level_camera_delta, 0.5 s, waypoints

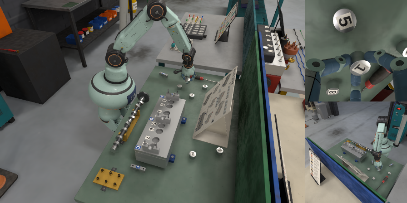R 233 885 1230, 8 97 24, 31 -25 92, 28, tips 0 -17 146, 22 11 146, -22 12 146. Base. Camera 945, -1 66 75, 100 2 0

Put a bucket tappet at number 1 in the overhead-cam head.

R460430410500499501485t500511495i482492492m518493492 B500500500
